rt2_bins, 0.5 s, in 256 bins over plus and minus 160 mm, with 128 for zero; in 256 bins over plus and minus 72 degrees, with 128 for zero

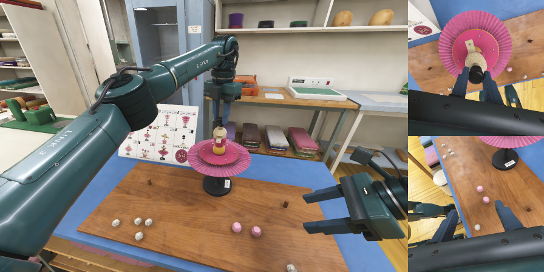R 404 -126 212, 12 70 -71, 98 -17 0, 70. L 609 126 314, -1 -1 -100, -39 -92 1, 26. Base. Camera 116 27 527, 83 27 -49, 30 -95 0

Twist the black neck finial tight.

0 128 128 128 128 128 128 93 128 128 128 127 126 22 255 128 128 128
